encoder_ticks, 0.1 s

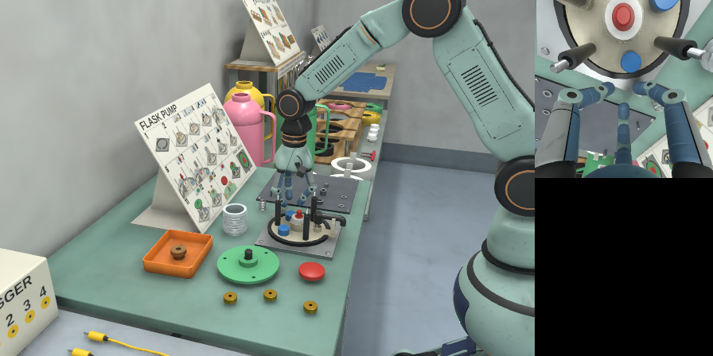R joints 10 20 104 3 44 -8, 453 -86 48, 1 0 -100, 100 -7 1, 30, tips 0 -23 146, 20 11 147, -20 11 146. Torso joints 189. Base. Camera 222 915 568, 26 -87 -41, -96 -29 1
2166,2278,3234,2078,2554,1957,30,0,-23,146,20,11,147,-20,11,146,189,0,0,2048

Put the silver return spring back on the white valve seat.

2166,2272,3231,2078,2564,1955,30,0,-23,146,20,11,147,-20,12,147,189,0,0,2048
